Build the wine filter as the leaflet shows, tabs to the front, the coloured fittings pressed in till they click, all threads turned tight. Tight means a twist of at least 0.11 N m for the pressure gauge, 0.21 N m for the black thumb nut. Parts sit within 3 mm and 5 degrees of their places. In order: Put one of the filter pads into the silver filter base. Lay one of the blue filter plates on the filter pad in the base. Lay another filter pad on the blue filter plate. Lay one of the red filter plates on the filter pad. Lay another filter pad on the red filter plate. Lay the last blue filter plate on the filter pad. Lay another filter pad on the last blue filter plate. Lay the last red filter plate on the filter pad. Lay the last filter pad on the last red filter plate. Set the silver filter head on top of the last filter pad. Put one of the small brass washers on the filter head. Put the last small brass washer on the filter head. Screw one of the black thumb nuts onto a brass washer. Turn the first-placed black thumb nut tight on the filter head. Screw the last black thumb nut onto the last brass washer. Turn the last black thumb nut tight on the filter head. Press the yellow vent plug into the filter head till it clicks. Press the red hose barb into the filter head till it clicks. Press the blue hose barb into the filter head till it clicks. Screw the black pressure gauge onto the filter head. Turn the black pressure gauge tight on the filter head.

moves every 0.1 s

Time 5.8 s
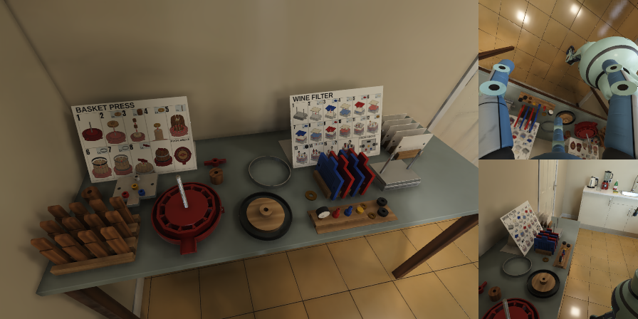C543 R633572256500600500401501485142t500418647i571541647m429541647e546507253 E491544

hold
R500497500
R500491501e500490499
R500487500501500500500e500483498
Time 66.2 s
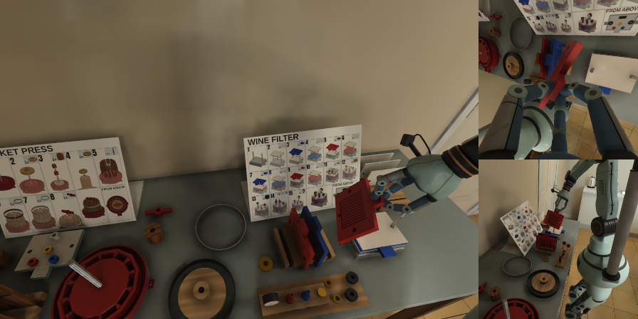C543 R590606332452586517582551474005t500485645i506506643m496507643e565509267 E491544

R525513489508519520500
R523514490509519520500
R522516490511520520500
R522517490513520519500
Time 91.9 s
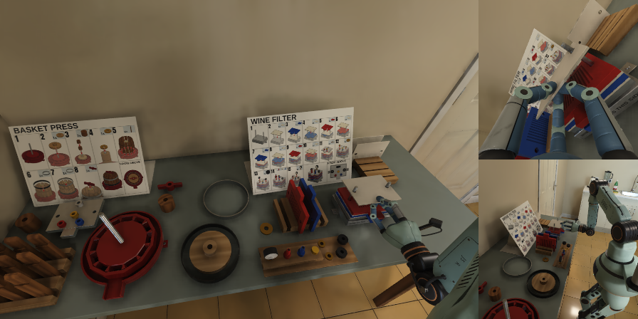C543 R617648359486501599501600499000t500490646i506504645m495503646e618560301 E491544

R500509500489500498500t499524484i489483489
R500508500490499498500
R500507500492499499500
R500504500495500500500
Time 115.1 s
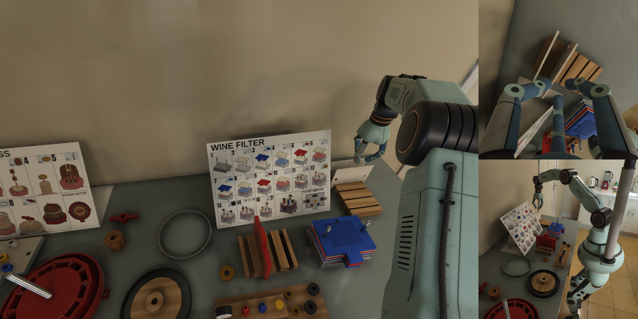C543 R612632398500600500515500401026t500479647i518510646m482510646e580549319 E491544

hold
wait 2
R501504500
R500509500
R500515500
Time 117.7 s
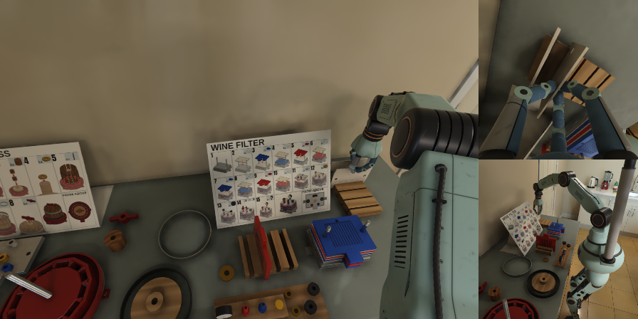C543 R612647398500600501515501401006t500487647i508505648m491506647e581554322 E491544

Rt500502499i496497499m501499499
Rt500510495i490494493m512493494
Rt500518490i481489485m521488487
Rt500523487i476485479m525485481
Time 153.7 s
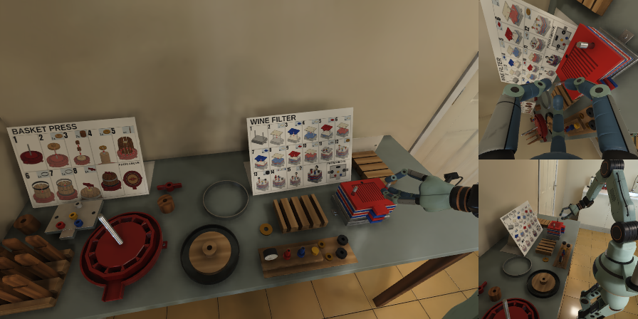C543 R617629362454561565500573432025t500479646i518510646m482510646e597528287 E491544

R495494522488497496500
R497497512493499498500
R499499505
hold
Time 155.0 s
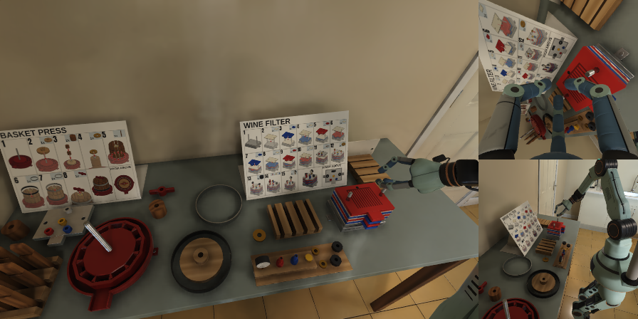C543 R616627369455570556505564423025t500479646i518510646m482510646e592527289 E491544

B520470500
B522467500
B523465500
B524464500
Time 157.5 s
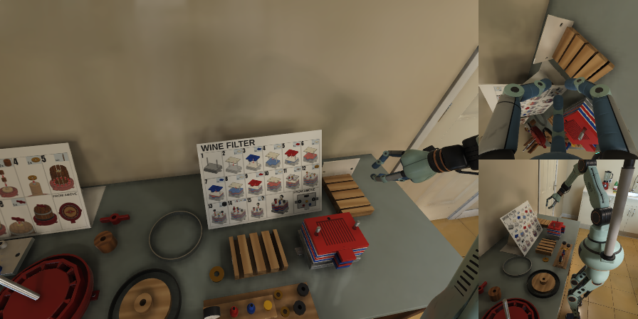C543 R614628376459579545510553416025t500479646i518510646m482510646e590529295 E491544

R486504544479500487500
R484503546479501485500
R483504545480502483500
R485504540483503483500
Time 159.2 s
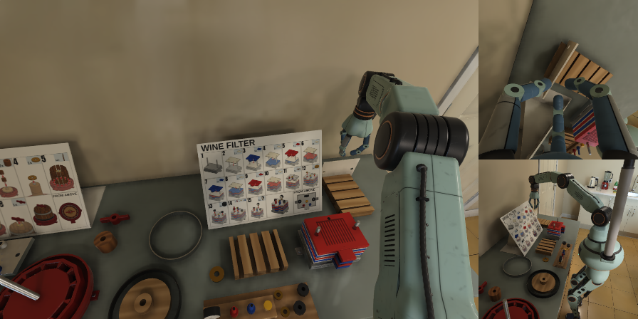C543 R602634407500600500515500401025t500479646i518510647m482510646e577558325 E491544

R500520500
R499519500
R499516500
R500514500
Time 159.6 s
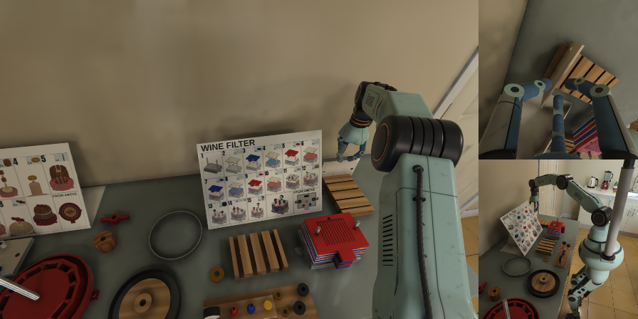C543 R602642407500600500515500401025t500479646i518510647m482510646e577560326 E491544

R500513500
R500511500
R500510500
R500506500
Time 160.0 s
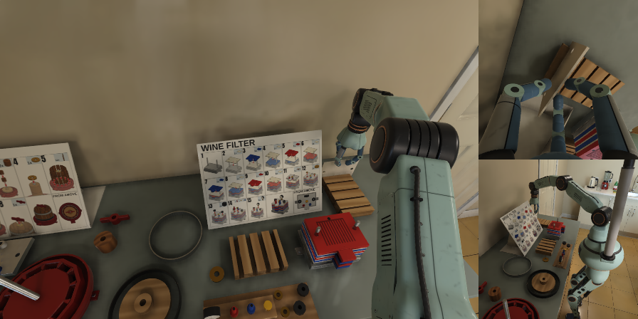C543 R602647407500600500515500401025t500479646i518510647m482510646e577562327 E491544

hold
R500500500
Rt500505500i496498500m504498500
hold
Rt500505500i496498500m504498500
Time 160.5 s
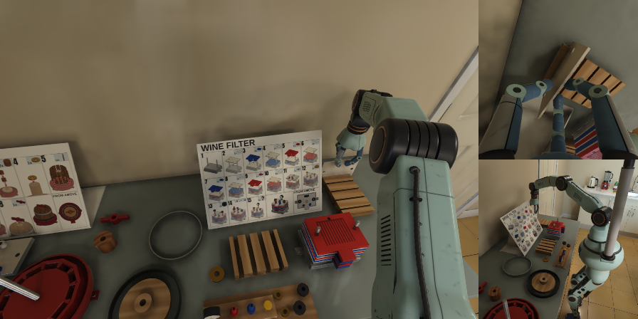C543 R602647407500600500516500401020t500482646i516509647m485509646e577562327 E491544

Rt500505500i496497500m504498500
Rt500505500i496497500m504498500
Rt500505500i496497500m504497500
Rt500505500i495498500m504497500
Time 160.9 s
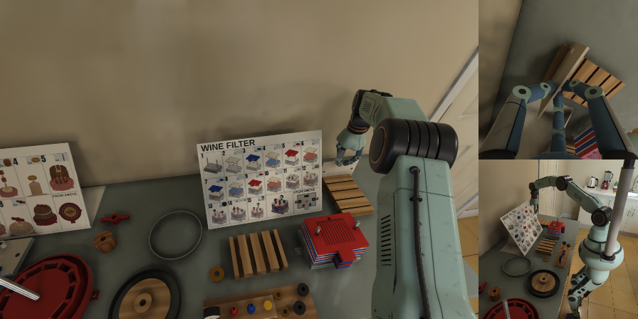C543 R602647407500600500515500401010t500488647i512506647m489507647e577562327 E491544

Rt500499500i499500500m504497500
Rt500499500m505497500
R500501500m505496499
Rt500502499i498499499m502498499
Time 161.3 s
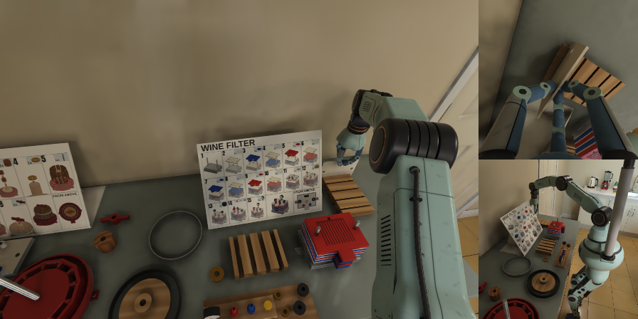C543 R602647407500600500516500401007t500487647i510506647m493505647e577562327 E491544

Rt500510495i489493493m510494493
Rt500518490i480488486m519489485
Rt500522487i476485482m524485480
Ri478486483
Rt500520488i478486483
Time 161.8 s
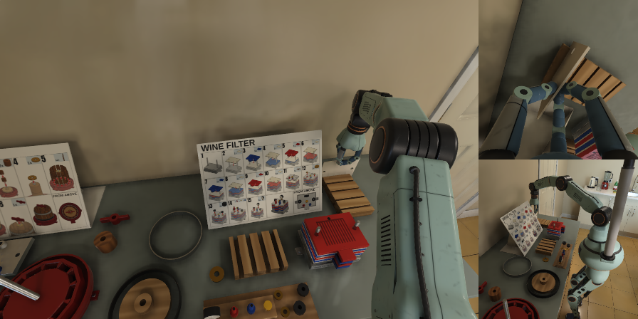C543 R602648407500600500515500401000t500490646i506504645m495504645e577562327 E491544

Rm522485482
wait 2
R500497500
R500493500
R500487500
R500483500
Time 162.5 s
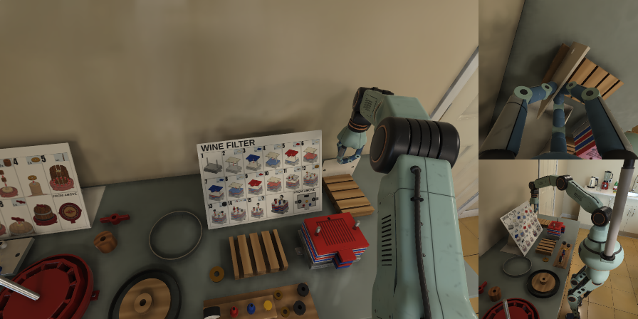C543 R602644407500600500516500401000t500490646i506504645m495504645e577561326 E491544

R500478500
R500473500
R502472498
R504474496501499500500
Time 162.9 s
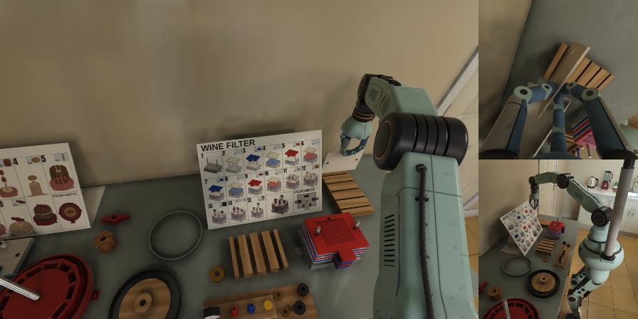C543 R602634407500600500516500401000t500490646i506504645m495504645e577557325 E491544

R509481493503499500500
R515491488505499501500
R523496482508497502500
R530496474511496502500
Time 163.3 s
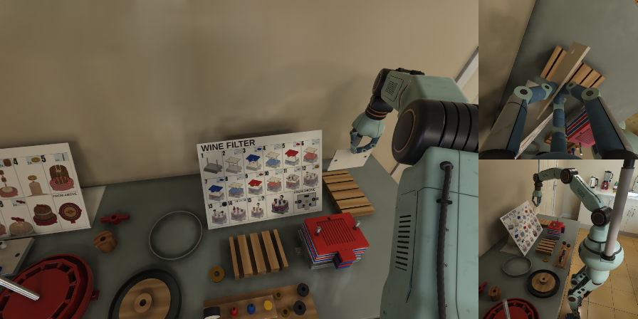C544 R609628402498600508518508402000t500490646i506504645m495504645e579547318 E491544

R537496464514496503500
R542496458516495504500
R546496456516495504500
R546497458516496504500
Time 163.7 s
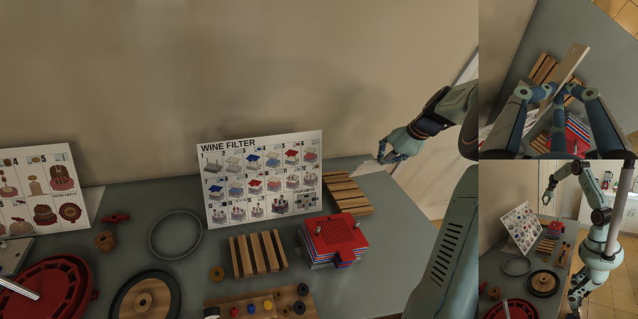C543 R627626386492595530524531408000t500490646i506504645m495504645e586532301 E491544

R542498464514497503500
R536499470512497503500
R526499478509497503500
R517499485506498502500m521485482
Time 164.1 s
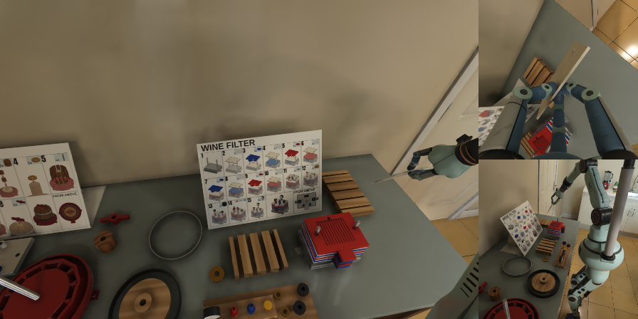C543 R642625373486587547525549416000t500490646i506504645m495504645e594529292 E491544

R509499493503499501500
R503500498
hold
R499500500500500500500
hold
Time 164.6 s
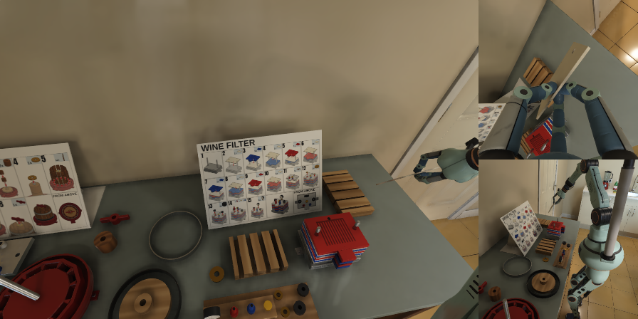C543 R645625371485586549526551418000t500490646i506504645m495504645e596529291 E491544

hold
B500502500
B500505500
B500508500
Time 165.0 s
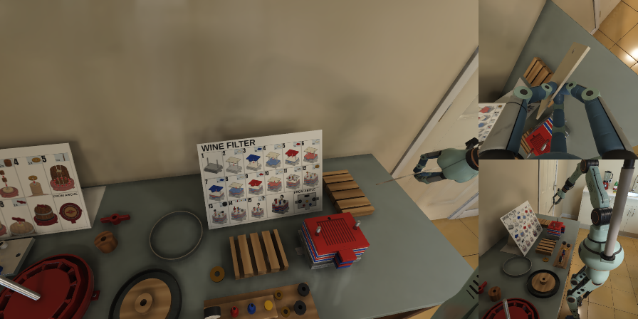C543 R644625371485586549526551418000t500490646i506504645m495504645e595529291 E491544

B500511500
B500515500
B500518500
Rt500521487m520484483 B500521500
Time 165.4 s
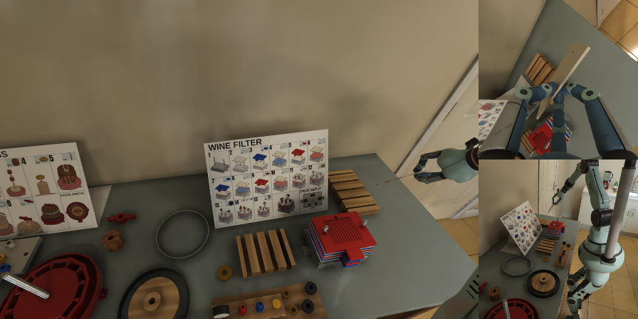C543 R644625371485586549526551418000t500490646i506504645m495504645e595529291 E491544

B500523500
B500526500
B500529500
B500531500
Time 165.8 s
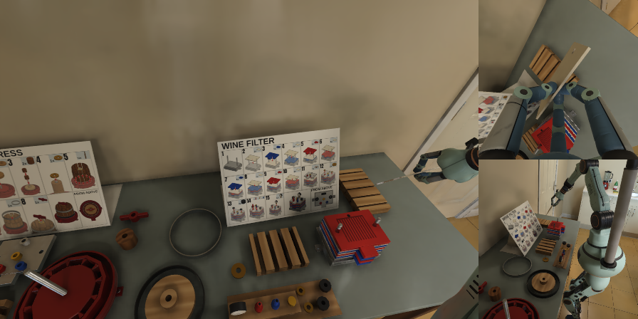C543 R644625371485586549526551418000t500490646i505504645m495504645e595529291 E491544

B500533500
B500534500
B500536500
B500537500
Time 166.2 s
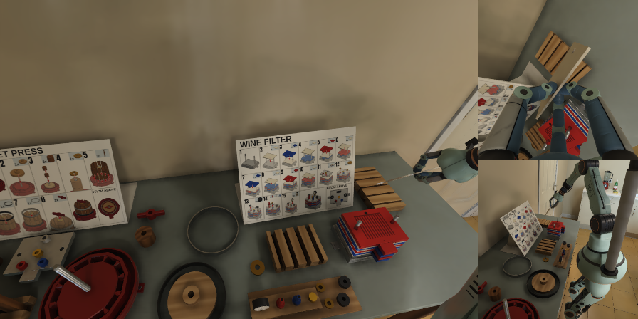C543 R644625371485586549526551418000t500490646i505504645m495504645e595529291 E491544

B500538500
B499539500
B499539500
R500500500 B500539500
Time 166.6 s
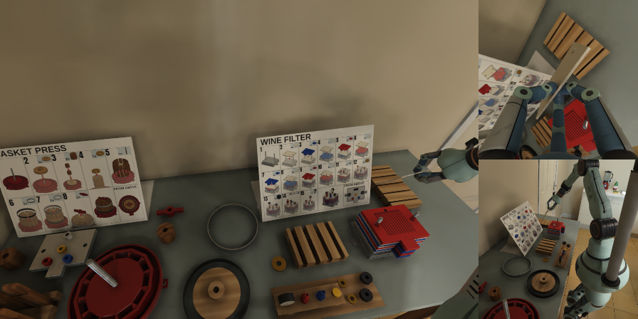C543 R645625371485586549526551418000t500490646i505504645m495504645e596529291 E491544

B500539501
B500538501
B500537500
B500536500
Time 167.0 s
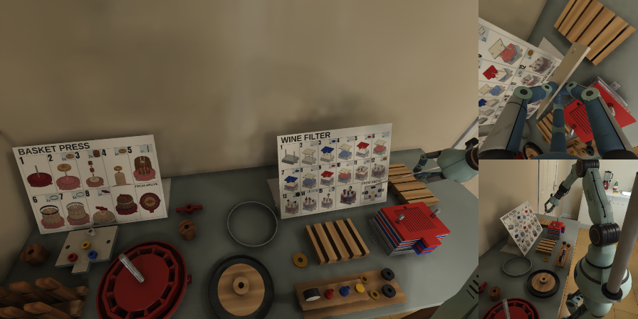C543 R645625371485586549526551418000t500490646i505504645m495504645e596529291 E491544

B500534500
B500533500
B500531500
B500529500
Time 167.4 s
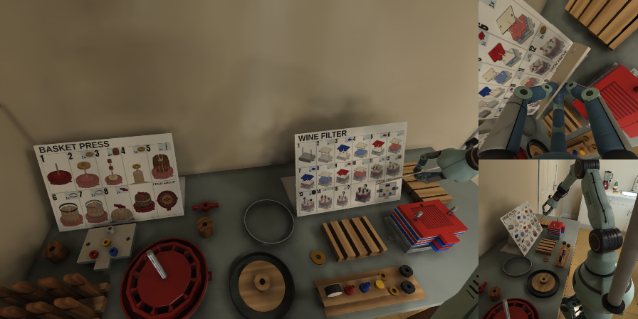C543 R645625371485586549526551418000t500490646i505504645m495504645e596529291 E491544

B500527500
B500524500
B500521500
B500518500
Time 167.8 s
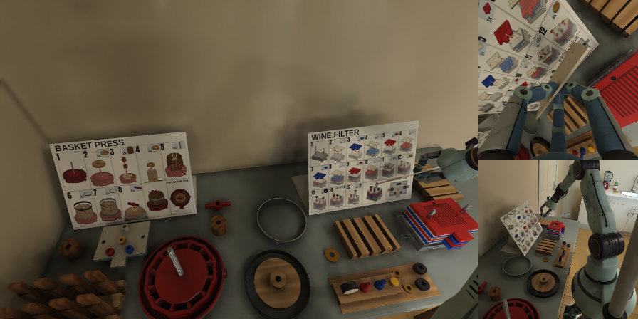C543 R645625371485586549526551418000t500490646i505504645m495504645e596529291 E491544

B500515500
B500512500
B500509500
B500506500
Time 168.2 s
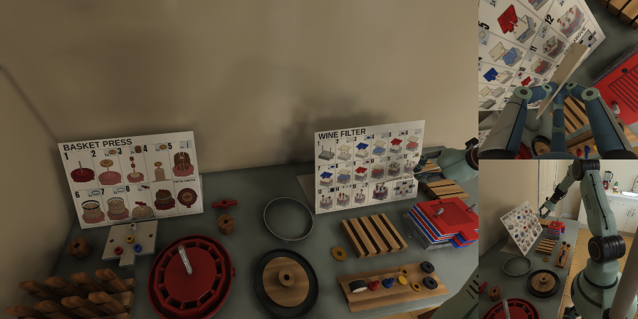C543 R645625371485586549526551418000t500490646i505504645m495504645e596529291 E491544

hold
Rm519484484
hold
hold
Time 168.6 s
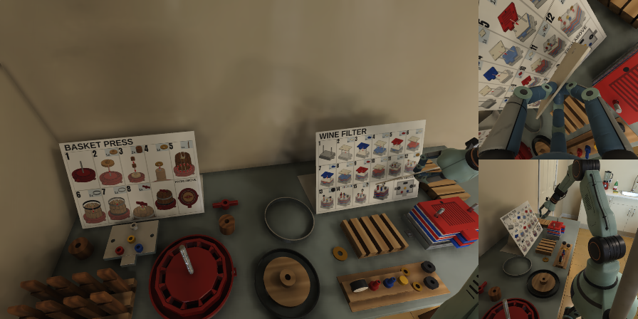C543 R645625371485586549526551418000t500490646i505504645m495504646e596529291 E491544

hold
E498500
E483497
E456491
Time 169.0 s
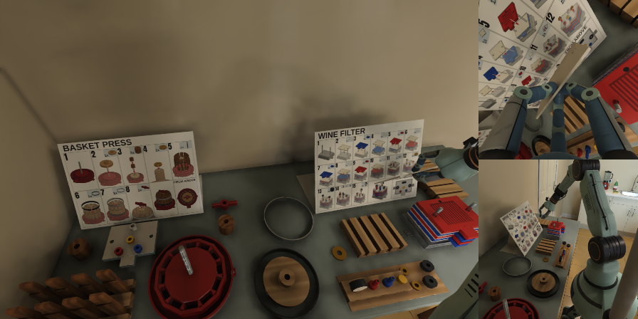C543 R642625373484586549527551418000t500490646i505504645m495504646e595529292 E490544

E421484
E391478
E370473
E363472
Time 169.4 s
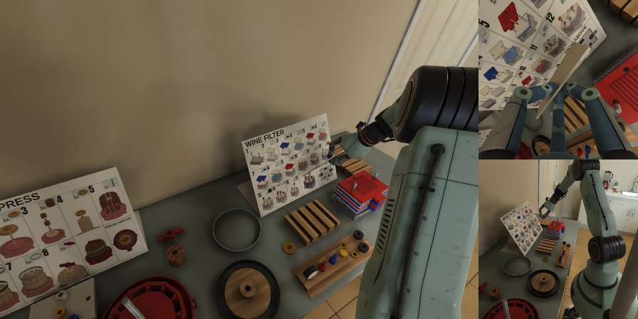C539 R575627416466586539557551436000t500490646i505504645m495504646e563531323 E467539

Ri480486483m518484484 E370474
Rt500521486 E391478
Rm517484484 E423484
hold
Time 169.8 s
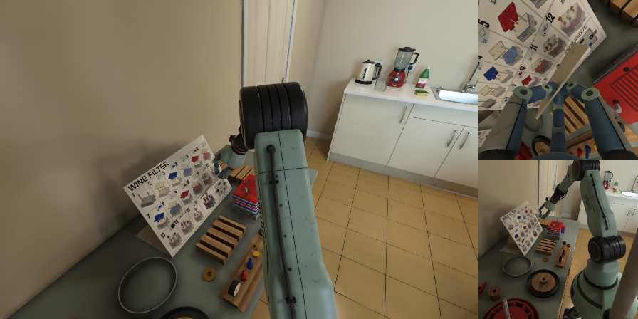C533 R477629426452586517581551471000t500490646i505504645m495504646e512533339 E438533

Ri481486482m516484484
hold
Ri482487483m515484485
hold
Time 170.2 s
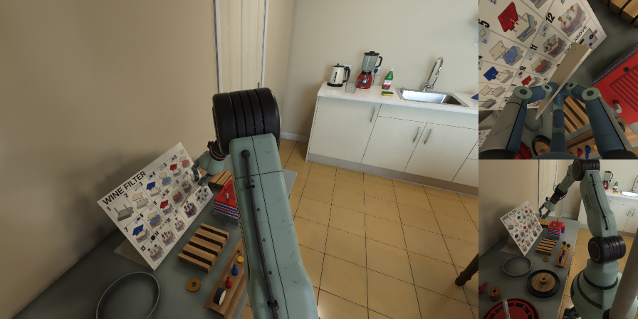C532 R465629424451586514583551476000t500490645i505504644m494504645e505533339 E434532

Rt500521487i483486483
Rm514484486
R502500500500500501500m515484486
R506500501501500503500i482486484m516484486
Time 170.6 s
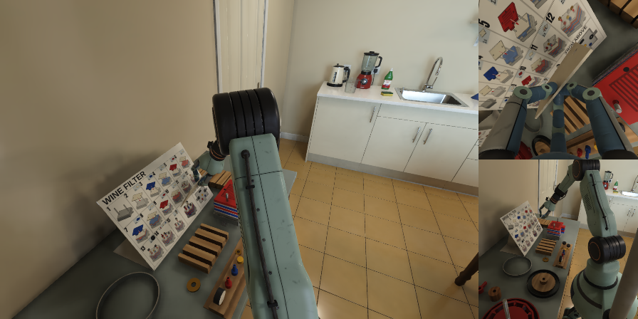C532 R465629424450586514582552476000t500490645i505505643m494504645e505533339 E434532

R512500503502500507500i481486484
R522501505503500511500
R532502506504500517500i480485483m517485486
R541502507506500523500
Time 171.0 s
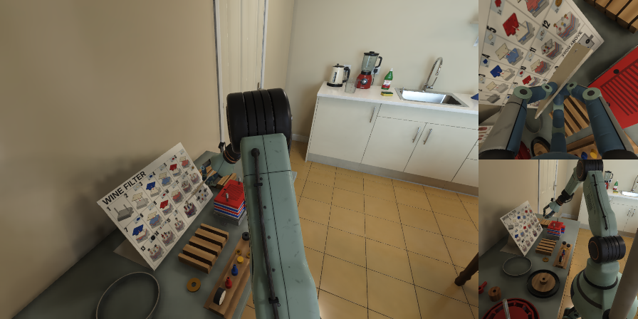C532 R474629426437576518573565479000t500490645i505505643m494504645e512534342 E434532

R546503508508502527500
R548505508509504529500m518485486
R545509506510505529500i479485483
R541513504510505528500
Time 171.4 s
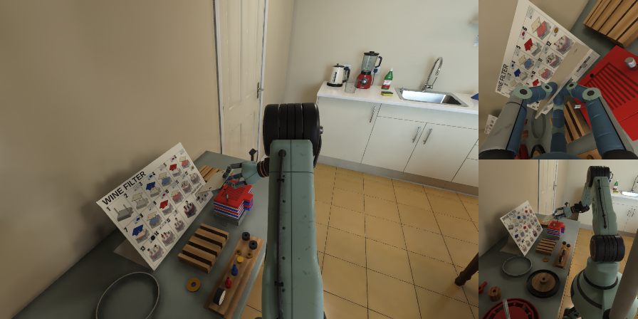C532 R493631429414541530539591487000t500490645i505505644m494504645e529544351 E434532

R536516502510506526500
R530518501509506522500
R522518499507504517500i479486483
R514514498504503512500
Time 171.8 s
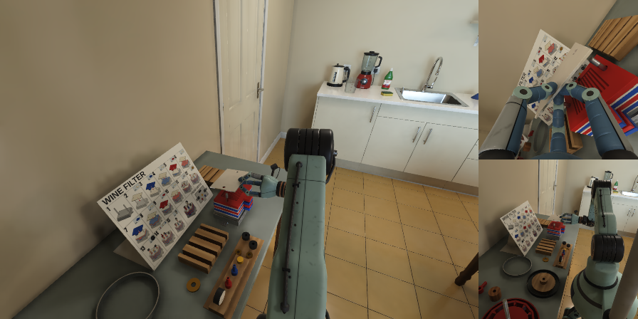C532 R507637430409507540507600498000t500490645i505505644m494504645e542561360 E434532

R507509498502502507500
R503504499
R500502500501500501500
hold
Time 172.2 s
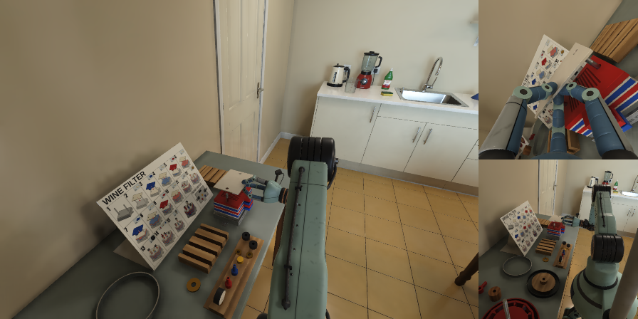C532 R509639430409500542500600500000t500490645i505505644m494504645e544566362 E434532

hold
hold
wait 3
R500502500501499500500
R500504500502499499500
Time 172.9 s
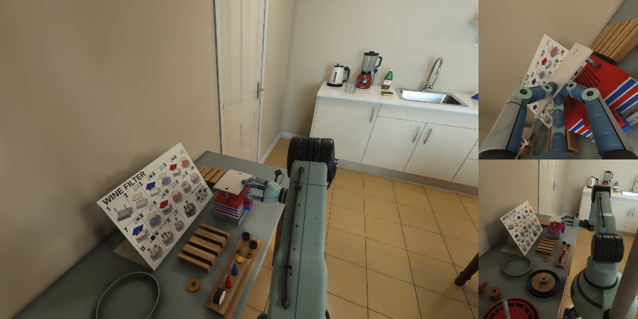C532 R509639430409500541500600501000t500490645i505505644m494504645e544566362 E434532

R500506500502499499500
R499506500502500500500
R499506500503500500500
R499505500
